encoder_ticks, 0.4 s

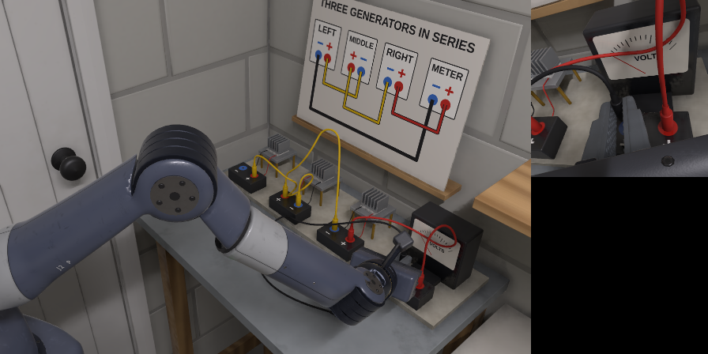R joints 67 65 63 95 46 58, 479 -575 80, 89 -25 -38, -28 -96 0, 10. Torso joints 526. Camera -298 -570 760, 79 26 -56, 32 -95 0
2810,2793,2766,3129,2572,2703,10,526

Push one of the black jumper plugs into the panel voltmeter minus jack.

2809,2805,2764,3138,2573,2691,0,526
